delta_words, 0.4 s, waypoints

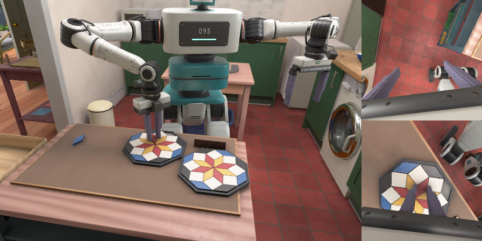R -98 510 813, 0 100 0, 82 0 57, 28. L 475 378 881, 0 100 0, -96 0 -29, 128. Base. Camera 545, 1 48 88, 100 -1 0

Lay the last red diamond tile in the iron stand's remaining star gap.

R right 0 open 15 L right 0 B500500500
